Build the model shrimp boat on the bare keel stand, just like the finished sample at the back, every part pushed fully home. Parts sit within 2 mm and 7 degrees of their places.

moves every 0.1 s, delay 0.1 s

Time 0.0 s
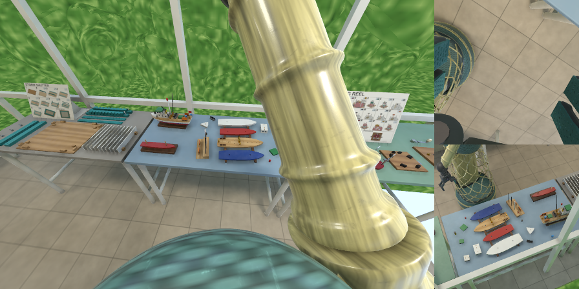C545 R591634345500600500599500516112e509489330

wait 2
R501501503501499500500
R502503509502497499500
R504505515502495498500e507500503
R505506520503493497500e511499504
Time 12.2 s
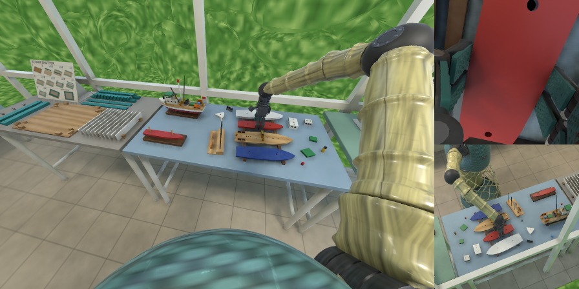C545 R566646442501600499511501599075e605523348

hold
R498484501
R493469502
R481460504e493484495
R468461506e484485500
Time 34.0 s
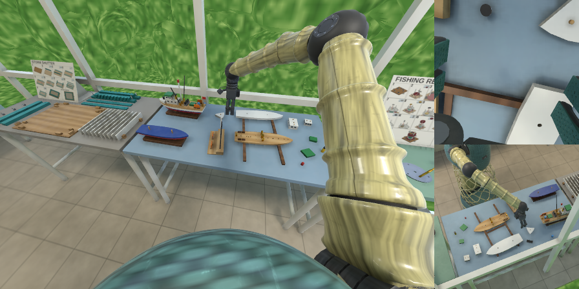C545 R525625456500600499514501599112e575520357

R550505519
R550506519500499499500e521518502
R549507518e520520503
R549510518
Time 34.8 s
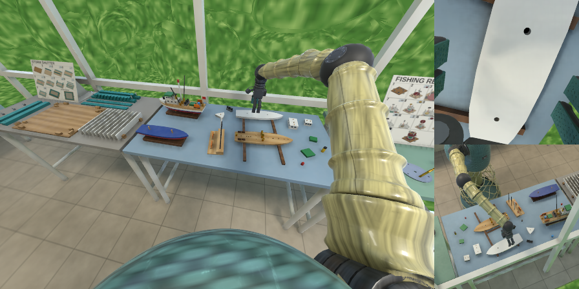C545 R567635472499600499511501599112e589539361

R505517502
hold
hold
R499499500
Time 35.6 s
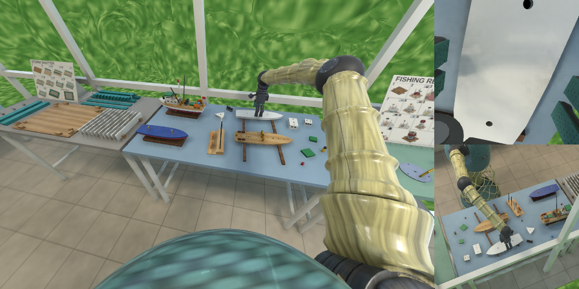C545 R570642473500600500511500599112e589543362

R500513500
R500508500
R499503499
hold
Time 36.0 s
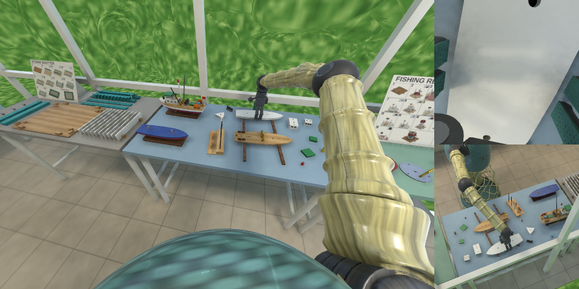C545 R570648473501600499511501599112e589545363

hold
R500499500500500500460
R500500500500500500460
R499500500500500500460
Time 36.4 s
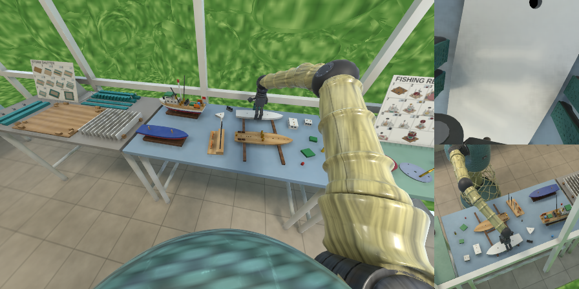C545 R570647473501600499511501599101e589545363

R499500499500500500490
R499500499500500500490
R499500500500500500490
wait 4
R499484499
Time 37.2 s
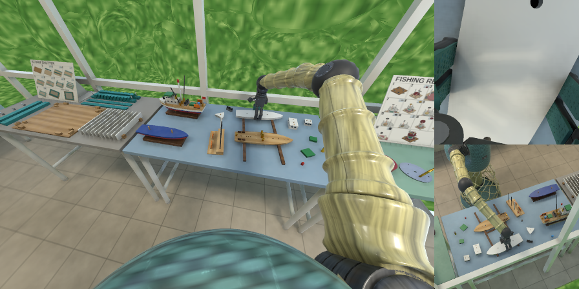C545 R570647473501600499511500599098e589545363

R498466499e505483494
R495451498
R492446496
R484447494
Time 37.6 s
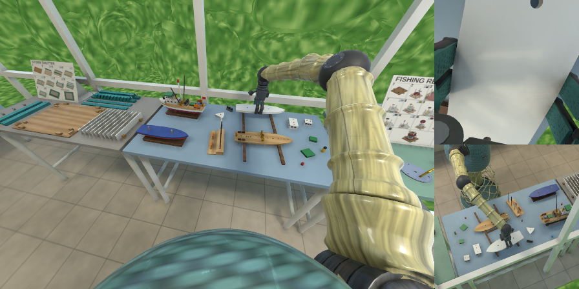C545 R568629472500600500511500599098e590535360

R477451491500501500500
R468458487
R459465485499501500500e488475492
R454474483e485479494
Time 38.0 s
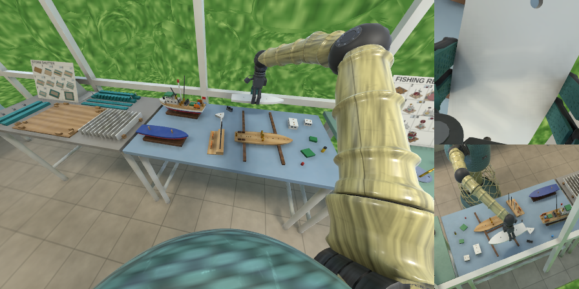C545 R555611467501600500512500599098e586521355

R452483482499501500500e483480494
R450488481500501500500e482482495
R449491480
R448495480500501500500
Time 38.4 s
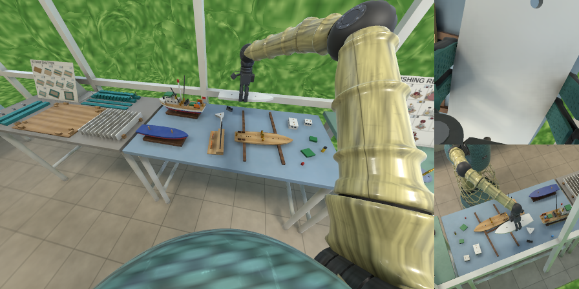C545 R533605459501600500513500599098e578513353

R448497481
R448499481
R448501480500501501500e477493499
R449502480e477495500
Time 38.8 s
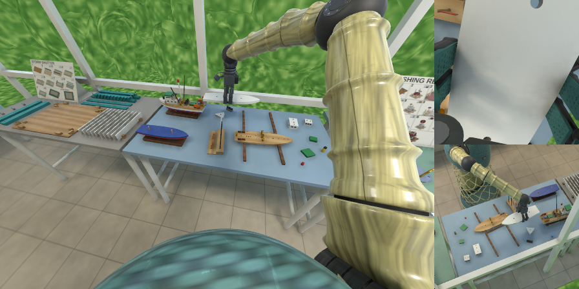C545 R513605451501600500515500599098e569508352

R450503480e474495500
R449503481500501500500e471496500
R449504480
R450505480500501501500
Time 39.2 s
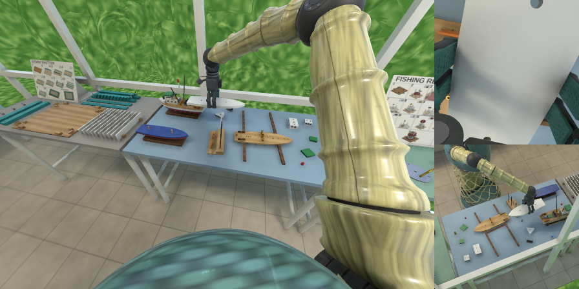C545 R487607442501600500517500599098e554506352

R450506481500501501500
R449506481
R449507480500501500500
R449508480
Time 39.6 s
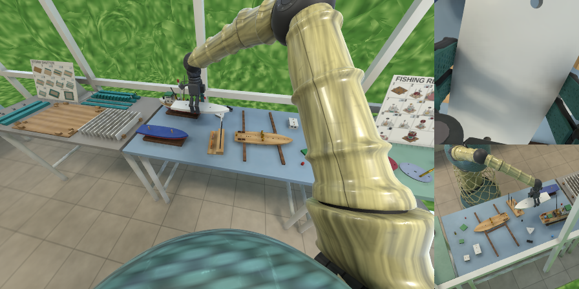C545 R465611433501600500518500598098e538506351

R450508481e468507500
R450508481500501501500
R450509481
R450510480500501500500
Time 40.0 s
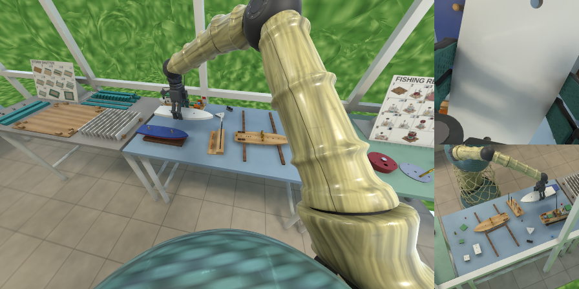C545 R445615426501600500520500598098e527508350

R450511480
R451514481
R454516483
R466519487500501501500e476518500
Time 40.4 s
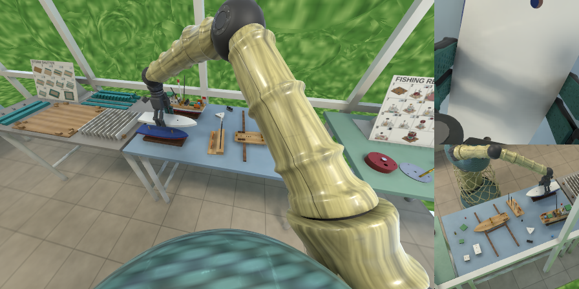C545 R423621418501600499520500598098e510513348

R479520491e486515502
R491513496e493508502
Re499502501
hold
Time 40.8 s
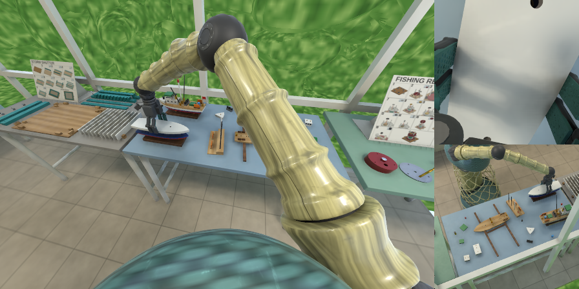C545 R415628414501600499521500598098e501520348

hold
hold
hold
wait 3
R500501499
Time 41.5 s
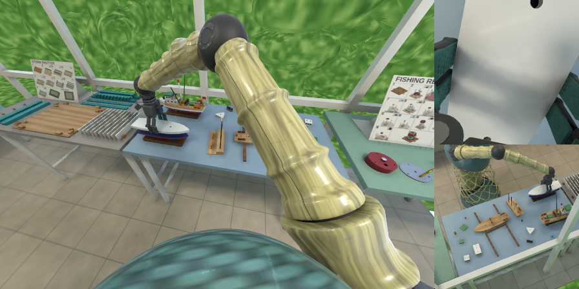C545 R415628414501600500521500598098e502519349

R501503499
R501505499
R501505500
R500506500
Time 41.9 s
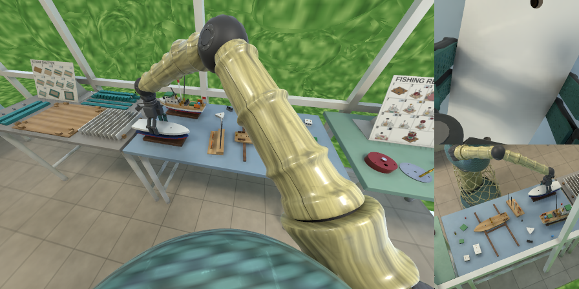C545 R415630414500600499521500598098e502520349

R500508500500500499500
R500510500
R500510500
R500508500
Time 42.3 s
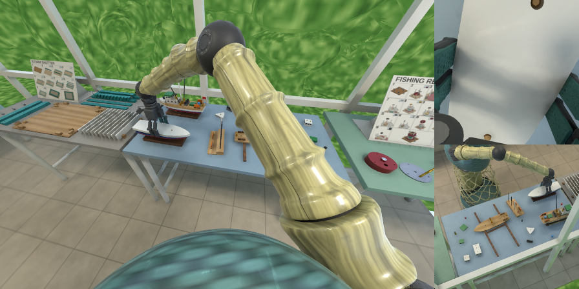C545 R415633414502600499521500598098e501522349

R500506499500500501500
hold
hold
R500500500
R500500500500500500510
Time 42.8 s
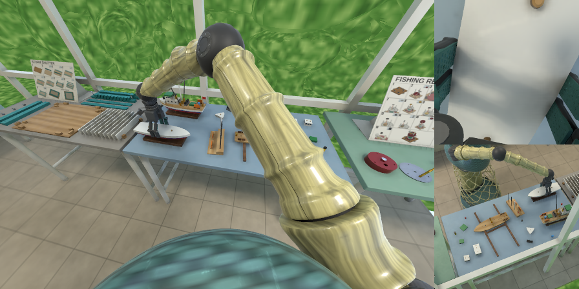C545 R415635414501600499521500598098e500523350

R500499500500500500509
hold
hold
R500498499
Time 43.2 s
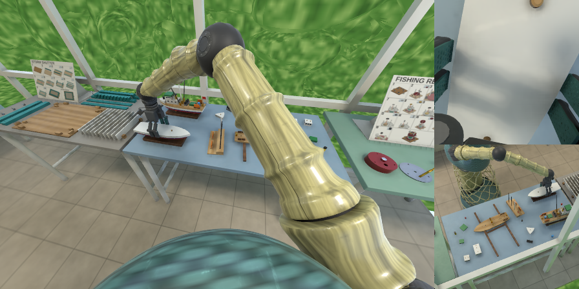C545 R415635414501600499521500598107e500523350

R500488499
R500474500
R502462500500499500500
R505456500
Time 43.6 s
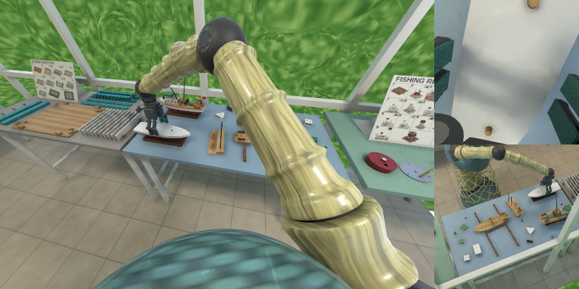C545 R415629414501600500521500598107e501520349

R514454500500499500500e519475494
R523455500500499500506
R535462500499499500500
R543471499
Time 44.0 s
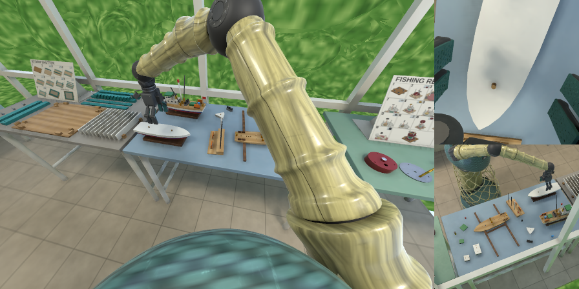C545 R421610414501600500519500598107e509508345

R549480499
R552486499500499499500
R553491499e543482496
R553494499499499500500
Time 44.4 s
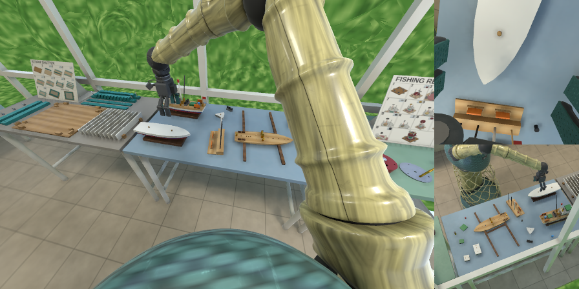C545 R445599414501600500518500598112e532494341

R554497499
R554499499
R554501498500499499500
R553501499
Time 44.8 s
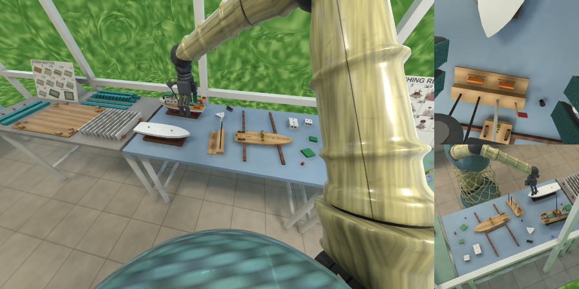C545 R469598413500600500517500599112e550488338

R553502499e542495494
R553504499499499500500
R554505499
R553505499500499499500
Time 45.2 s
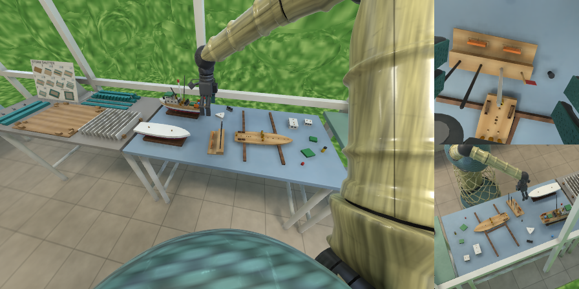C545 R493600412500600500515500599112e569487335

R552506498
R553508498e538503491
R553509499500499500500
R553510499
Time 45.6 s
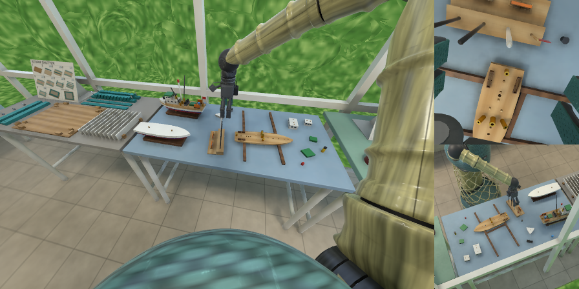C545 R516602412500600500514500599112e587487331

R551512499
R550513499500499499500
R549517498e533511494
R549521499
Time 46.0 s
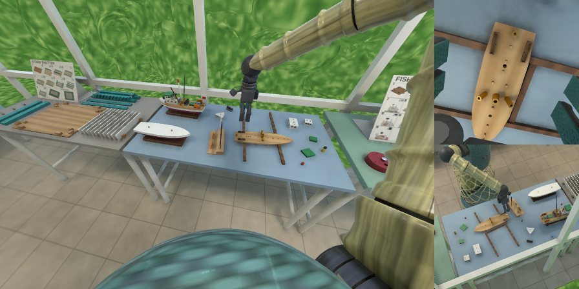C545 R539608411500600500512500599112e603491327

R546528499
R539533499500499499500
R530540499
R521545499e510521512
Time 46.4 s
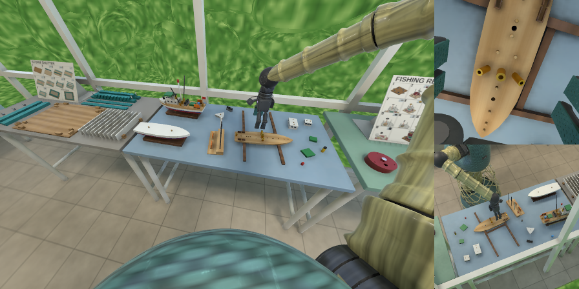C545 R558622411500600500512500599112e612498327

R512544500500500500500e505521515
R506537500500499500500e498516514
R501520499e497508508
hold
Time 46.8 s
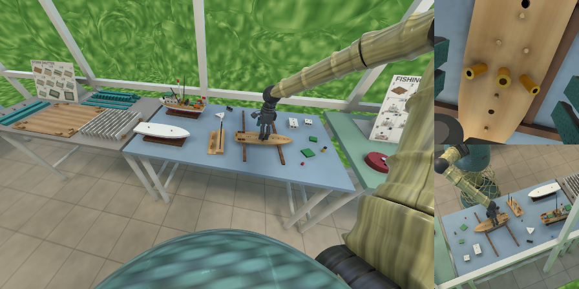C545 R563638411500600499511501599112e613505332

hold
hold
hold
hold
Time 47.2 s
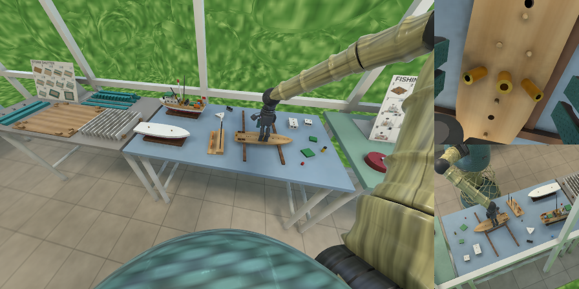C545 R563640410500600500511500599112e613505332

R499499500
hold
R499500500
R499500500
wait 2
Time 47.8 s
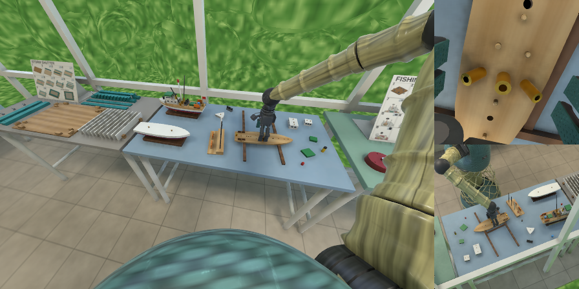C545 R563640411500600500511500599112e612505333

R500509499
R501517499
R501518500
R501514500
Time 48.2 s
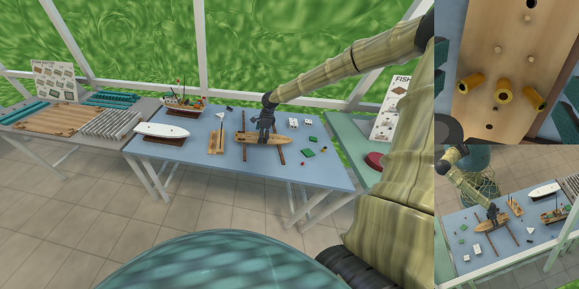C545 R563645410500600500511500599112e611507335

R500507499
hold
hold
R500500499500500500460
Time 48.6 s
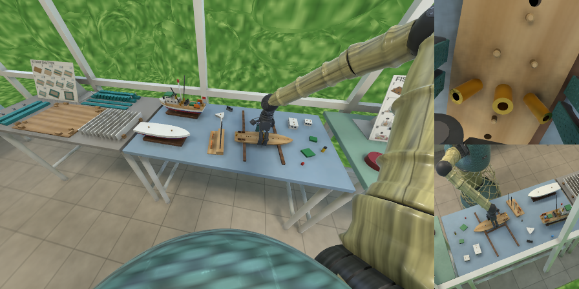C545 R563647410500600500511500599112e611508336

R500500500500500500460
R499500500500500500460
R499500500501500500460
R499500499500500500490
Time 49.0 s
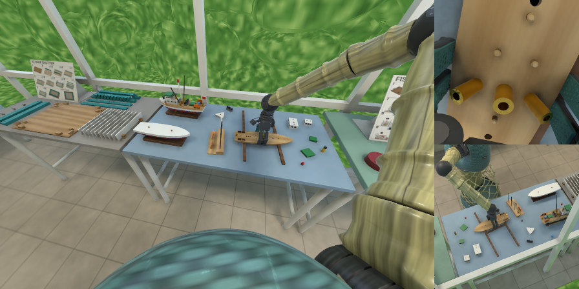C545 R563647411500600500511500599102e611508336

R500500499500500500490
R500500500500500500490
hold
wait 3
R499484501
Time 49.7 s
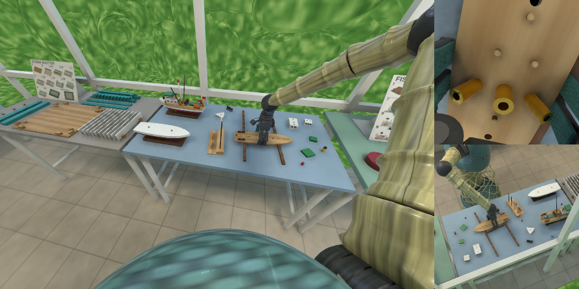C545 R563647410500600499511501599102e611508336

R497468503e504487488
R491456508e501485488
R485453514e494486493
R476458521500501499500e485489501
